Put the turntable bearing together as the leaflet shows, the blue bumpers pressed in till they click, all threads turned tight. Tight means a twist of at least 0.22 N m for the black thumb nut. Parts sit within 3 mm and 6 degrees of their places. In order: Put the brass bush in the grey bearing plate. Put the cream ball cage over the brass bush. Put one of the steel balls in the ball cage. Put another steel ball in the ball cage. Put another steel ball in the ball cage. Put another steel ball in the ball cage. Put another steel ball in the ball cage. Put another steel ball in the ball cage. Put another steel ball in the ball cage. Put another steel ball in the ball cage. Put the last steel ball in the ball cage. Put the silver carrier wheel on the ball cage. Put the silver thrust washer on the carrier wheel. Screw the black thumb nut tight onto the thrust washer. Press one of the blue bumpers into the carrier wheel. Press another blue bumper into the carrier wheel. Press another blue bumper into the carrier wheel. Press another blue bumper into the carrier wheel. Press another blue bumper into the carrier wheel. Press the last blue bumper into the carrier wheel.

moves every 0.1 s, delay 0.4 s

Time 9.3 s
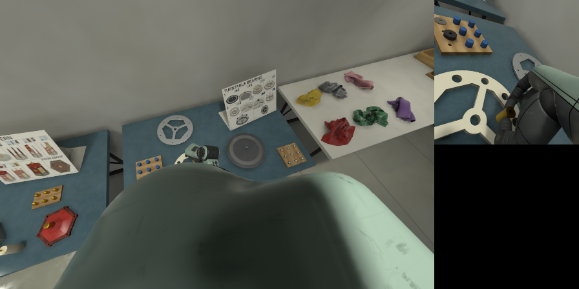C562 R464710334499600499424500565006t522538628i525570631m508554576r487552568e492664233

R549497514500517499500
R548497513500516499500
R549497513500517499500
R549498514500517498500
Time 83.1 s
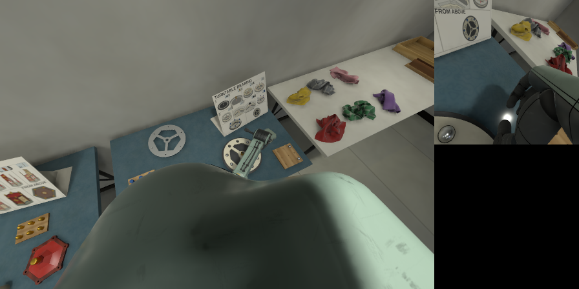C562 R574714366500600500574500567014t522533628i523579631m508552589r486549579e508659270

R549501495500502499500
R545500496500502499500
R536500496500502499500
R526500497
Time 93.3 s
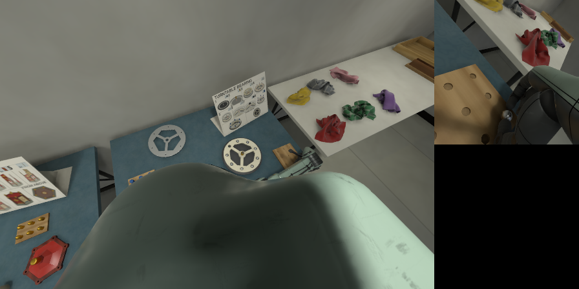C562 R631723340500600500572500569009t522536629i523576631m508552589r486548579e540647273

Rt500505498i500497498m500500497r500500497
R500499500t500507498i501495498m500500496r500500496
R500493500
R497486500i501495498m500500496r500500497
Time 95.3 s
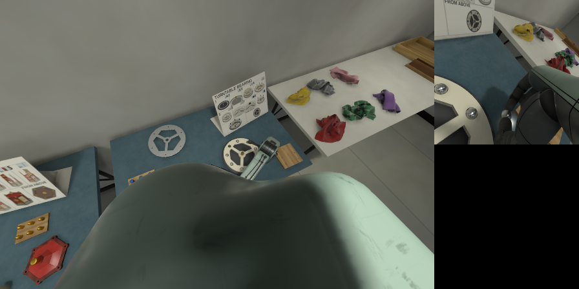C562 R570712351501600500565499576006t522538629i524570631m508554576r486552568e502663258

R450496510
R450496510500498501500
R450499510500497501500
R453503509500497501500
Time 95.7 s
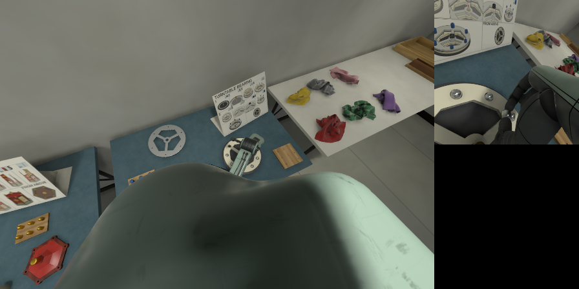C562 R547710355501600500563499578006t522538629i524571631m508554576r486552568e495664252

R468515506
R485526503
R496523501
R499514501
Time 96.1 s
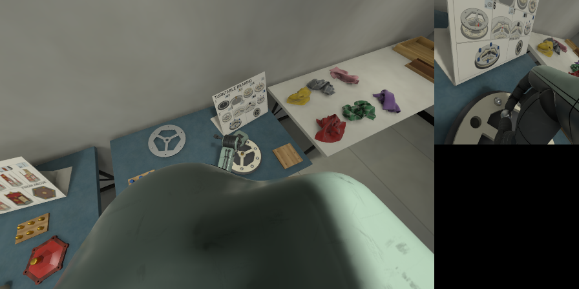C562 R525709360501600500560499580006t522538629i524571631m508554576r486552568e492664249

R500506500
hold
hold
R500500500
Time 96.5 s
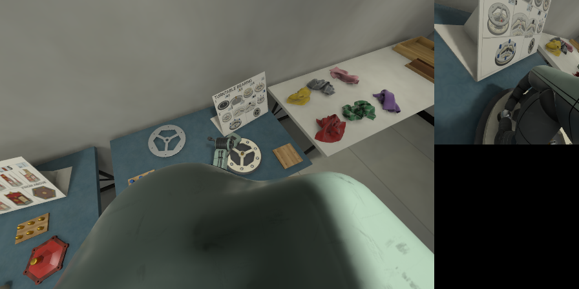C562 R519718361500600500559500580006t522538629i524571631m508554576r486552568e492664248

Rt501504498i501496498
R500501500t500501499i500498499
Rt500499500i500501500
hold
R500498500t500499500i500501500
R500492500t500498500i500502500m500500501r500499501
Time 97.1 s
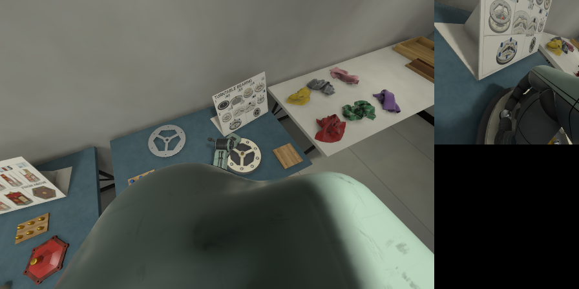C562 R519719361500600500559500581006t523538629i524571631m508554576r486552568e492664248

R498487500t500495500i499507500m500499506r500498505
R485487502499499500500t500492502i499510500m500498509r500497508
R470489504t499491502i498511500m500498509r500497508
R459494506499498500500t499490501i498511500m499500507r500499506
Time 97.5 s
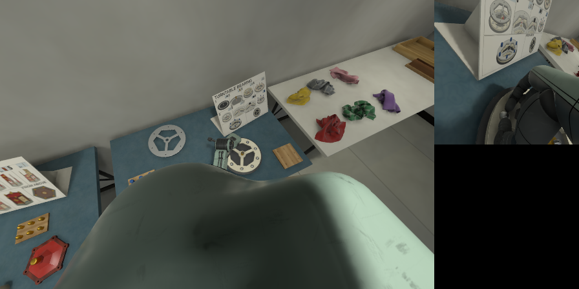C562 R519719361500600500559500581008t523536629i524572631m508554576r486552568e492664248

R453498507t498491504i498510502m499500505r500500504
R451500507499498501500t499495502
R451500506t500499500
R451500506499498501500r500500501
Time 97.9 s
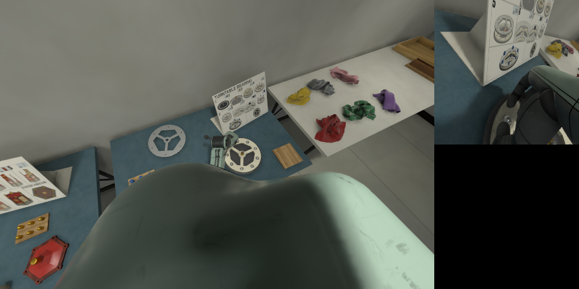C562 R512713362500600500559500581020t522528630i523582631m508552584r486549575e491664249

R451499507499497501500
R451500507
R451500507499498502500
R452500506499498502500
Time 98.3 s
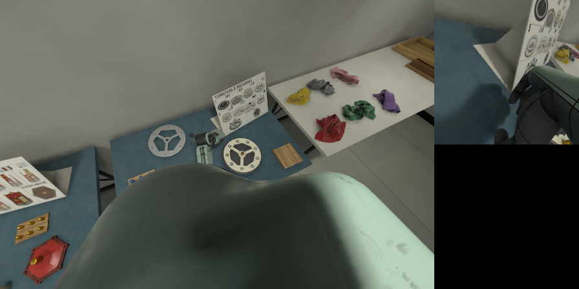C562 R490713364500600499557501582033t521521632i521591633m507552589r486549579e490664253

R451500506499498501500
R451500506499498501500
R451499507499497501500
R451499507
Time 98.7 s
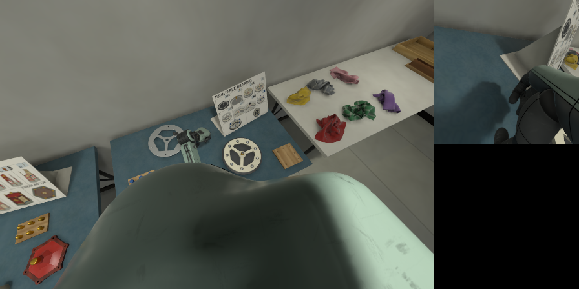C562 R468713367499600498554502584032t522521631i521592633m507552589r486549580e486663260

R451499507500498501500
R451500507500498502500
R452500506499498502500
R456499506499498501500
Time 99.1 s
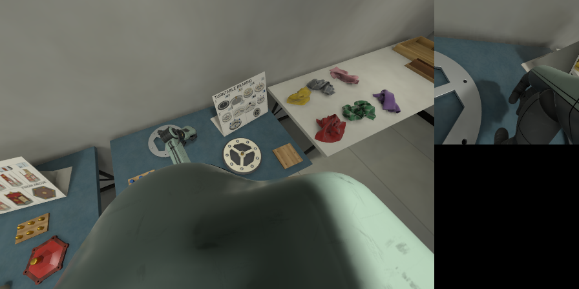C562 R446713370499600497551503586032t522521631i521592633m507552589r486549580e477660269

R461499505500498501500
R470499504
R480499503500499501500
R490500501
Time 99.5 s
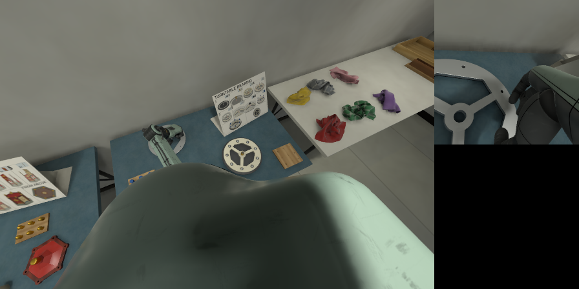C562 R424713373498600496549505587032t521521631i521592633m507552589r486549580e466655278

R497500500
hold
hold
R501513501
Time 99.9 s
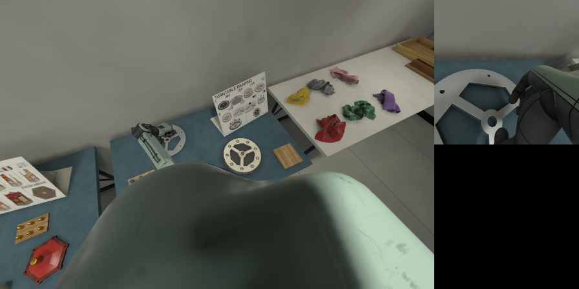C562 R410713374498600496547505588032t521521631i521592633m507552589r486549580e458650283

R501525501499500500500
R501526501
R500521501
R500511500
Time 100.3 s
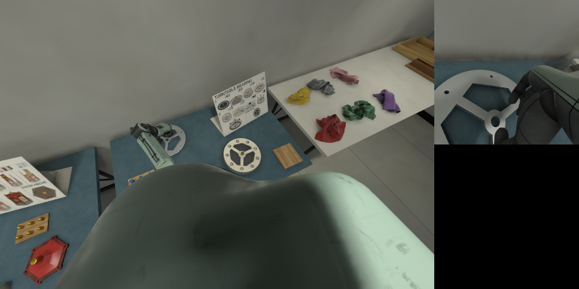C562 R409713375497600496547505588032t521521631i521592633m507552589r486549580e457650284

R500503499
hold
hold
Rt500502498i500498498
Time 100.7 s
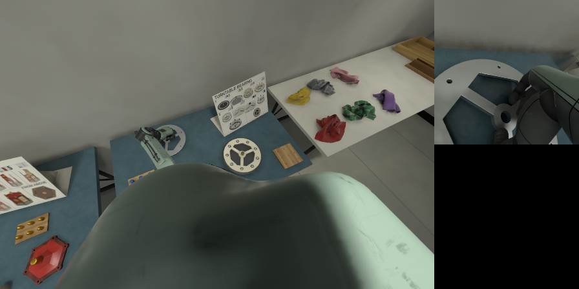C562 R409724375497600494547506588032t521521631i521592633m507552589r486549580e456649285

Rt501505498i501495498
Ri501495498
Ri501495499
Rt499497501
Ri500495500
Ri500494500
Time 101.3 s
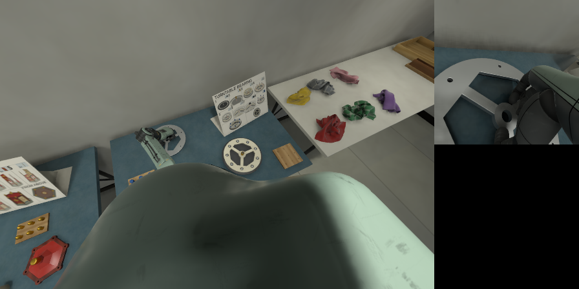C562 R409724375497600495547506588030t522523630i522590631m507552589r486549580e456649285

hold
Ri501494499
Ri501494499
Ri501494499
Rt500501499i500499499
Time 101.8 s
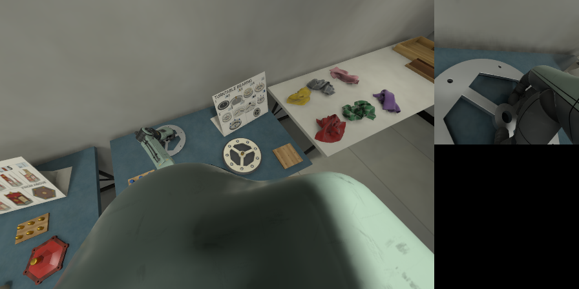C562 R409724375497600495547506588028t521522630i522586631m507552589r486549580e456649285

Rt501510497i501492496m500500499r500500498
Rt502518495i503484492m501500496r500500496
Rt502520494i503481491
R501500500t502521493i503479491m500500496r500500496
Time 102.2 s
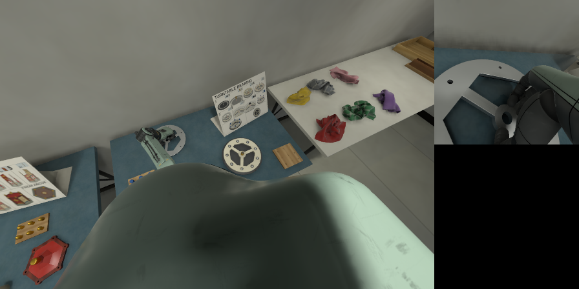C562 R409724375497600495547506588027t521521630i523581631m507552589r486549580e456649285

Rt502521492i503478490m500500496r500500497
Rt503522492m500500496r500500497
Rt503522491i504477489m500500496r500501497
Rt503523491m500500496r500501497
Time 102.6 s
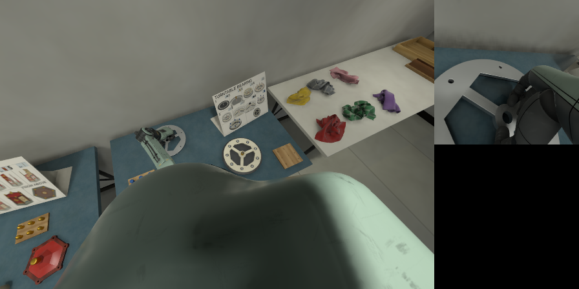C562 R409724375497600495547506588024t521524630i523582631m508552585r486549576e456649285

R502500500t503523490m500500496r500501497
R502499500
R501498500m500501498r500501497
R501497500
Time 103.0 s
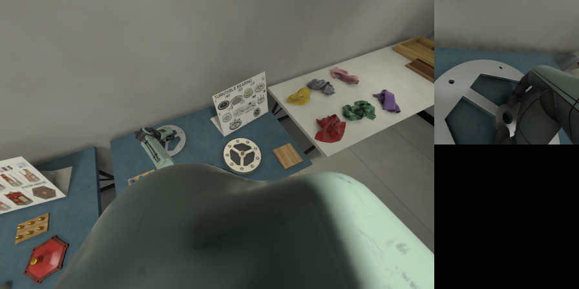C562 R409724375497600494546506588024t521524631i523582631m508552580r486549572e456649285

R500495500
R500494501
R500492501
R500490501
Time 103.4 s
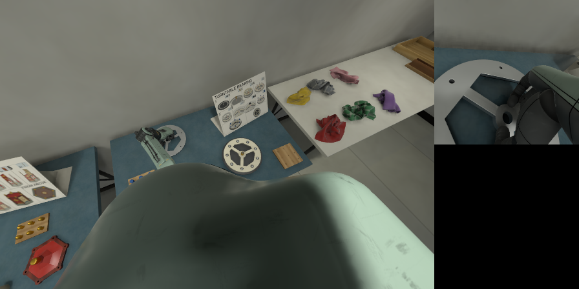C562 R409724375497600494546506588024t521525631i523582631m508553577r486550568e456649285

R499490500i505476487m500501499r500501500
R500489500
R504486498
R509484496
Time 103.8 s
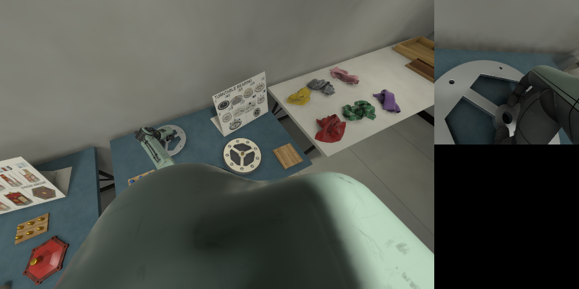C562 R410723374497600495547506588024t521525631i523582632m508553576r486551568e457649284

R517480492
R526480489501501500500
R535484485500502499500
R541488482500502499500
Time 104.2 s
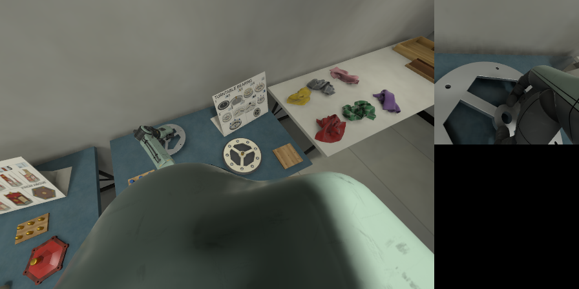C562 R411719374497600495547506588024t521525631i525581632m508554576r486552567e458650283

R544489481500502500500
R545489481
R545489481500502499500
R545490480500502499500
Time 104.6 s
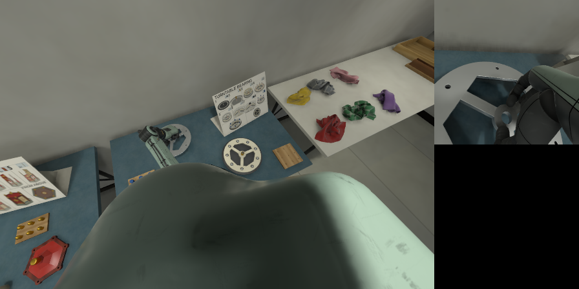C562 R423712369498600495548505587024t521525631i525581632m508554576r486552568e466656276

R545490480500502499500
R545489481500502499500
R546490482500502500500
R547491484500502500500
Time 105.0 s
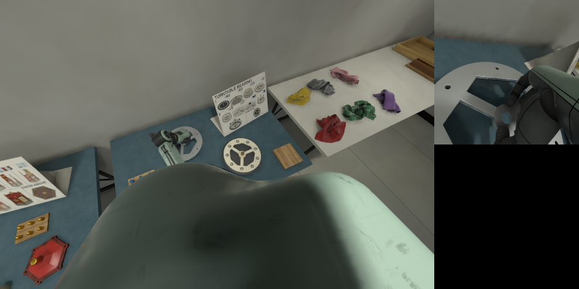C562 R443708360497600496551505586024t521525631i525581632m508554576r486552568e478661264

R547492487500502499500
R547494490
R548496492500502499500t504523489
R549496495
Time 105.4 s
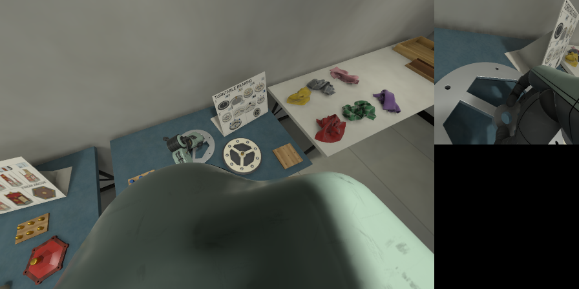C562 R464705352497600496553505585024t521525631i525581632m508554576r486552568e488664251

R549496497500502499500
R549496498501502499500
R549497498501502499500
R550497497500502499500
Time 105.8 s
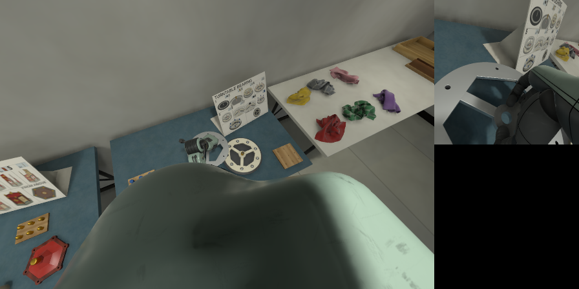C562 R485703348497600496555505583024t521525631i525581632m508554576r486552568e492664241

R549497498500502499500
R549497499501502499500
R546499499501502499500
R542500499500502498500
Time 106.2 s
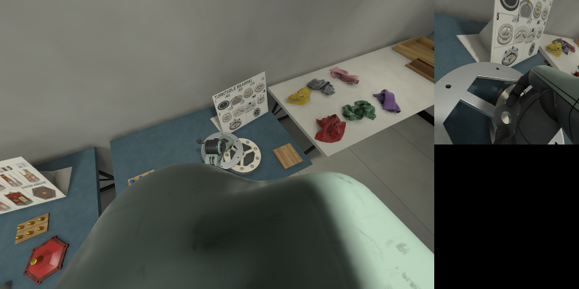C562 R507703347497600497557505582024t522525631i525581632m508554576r486552568e491664238

R533501499500502498500
R524502499
R514502499
R507500500
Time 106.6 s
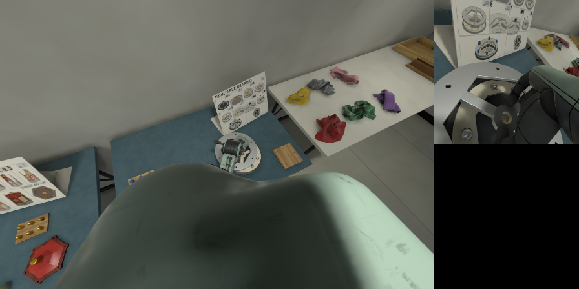C562 R529704346497600497559504580024t522525631i525581632m508554576r486552568e490664240

hold
hold
hold
hold
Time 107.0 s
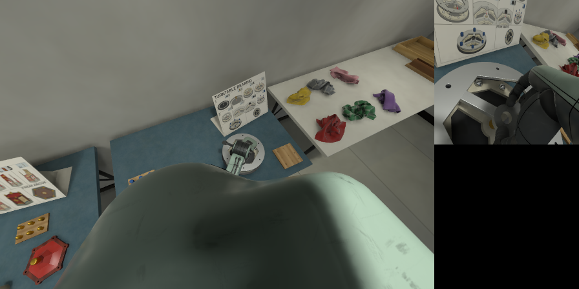C562 R538706346498600497561504580024t522525631i525581632m508554576r486552568e490664243

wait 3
R500497500501501502500
R500497500501502503500
R500496499501502504500
R500496499501502504500
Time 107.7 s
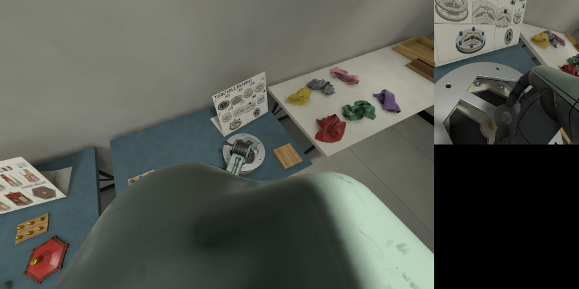C562 R538706346498600497561503579024t522525631i525581632m508554576r486552568e491664243

R500497500501502503500
R500497500501501503500
R500497500501501502500
hold
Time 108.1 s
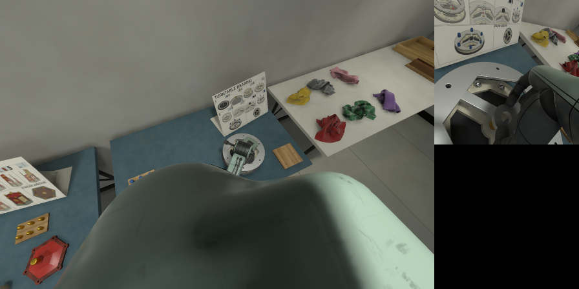C562 R538706346494600499562505578024t522525631i525581632m508554576r486552568e491664244

Rt505523489i503477487
hold
hold
R500499499500499500500
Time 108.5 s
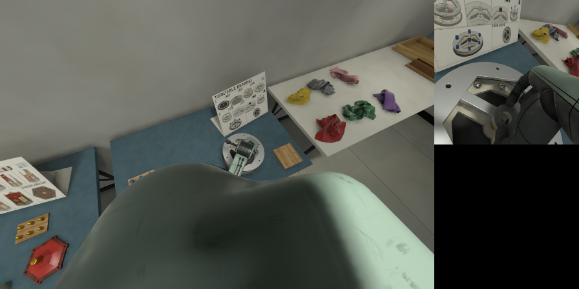C562 R538706346490599500564506577024t522525631i525581632m508554576r486552568e491664244

R500501499
R501502499
R501502499
R500502499
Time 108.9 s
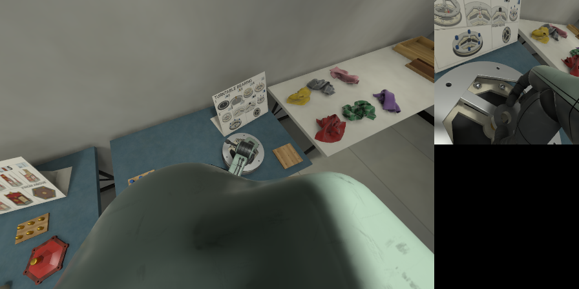C562 R538706346490599500564506577024t523525631i525581632m508554576r486552568e491664244

R500501499
R500501500
R500501500
R500501500
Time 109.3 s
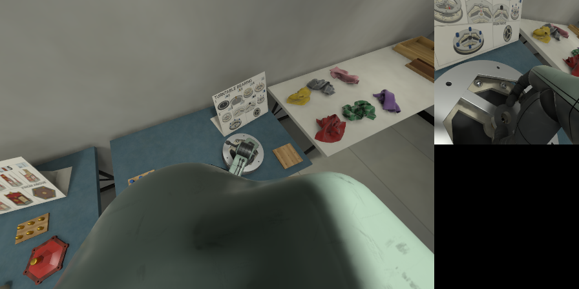C562 R538709346490599500563506577024t523525631i525581632m508554576r486552568e491664244

R500501499
R500501499
R500501500
R500502500501500501500
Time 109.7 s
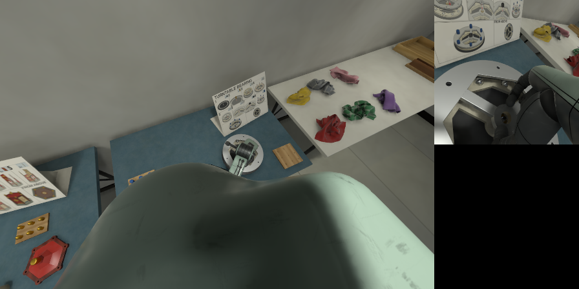C562 R538711346490599500563506577024t523525631i525581632m508554576r486552568e491664243

R500502500
R500502499500500500500
R500501499
R500501499
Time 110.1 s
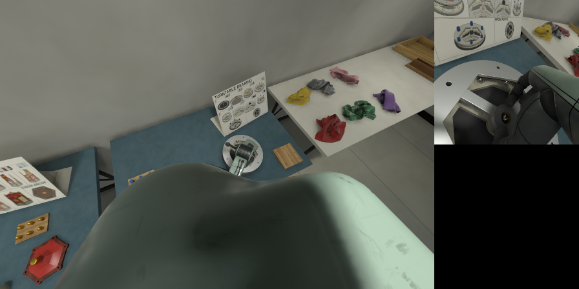C562 R538713346490599500563506577024t523525631i525581632m508554576r486552568e490664243

hold
hold
hold
R499504500t501516495i501483492
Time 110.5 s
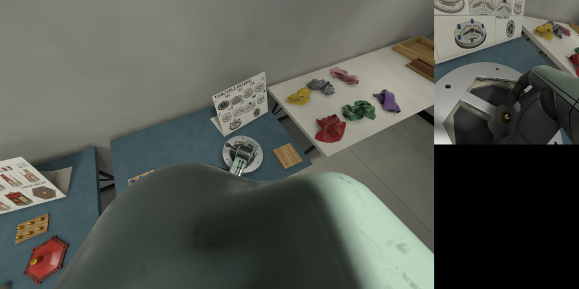C562 R538715346489599501563506577024t523525631i525582632m508554576r486552568e490664243

Rt500505498i500495498
Rt500499500i501500500
Ri501501500
R500502499t500498500i500501500
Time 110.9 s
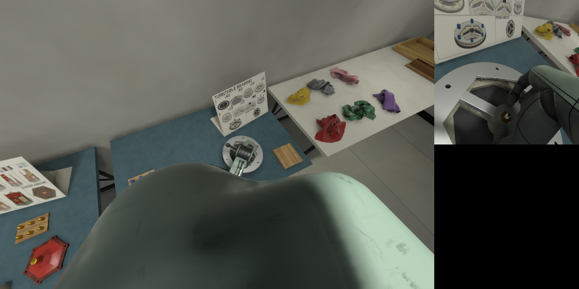C562 R538715346489599501563506577024t524525631i525582632m508554576r486552568e490664243

R500499499i500502500
R499490499t500496500i500504500
R499479499t498494504i499509500m500499505r500498504
R500472500t497496504i497508501m500499507r500497507
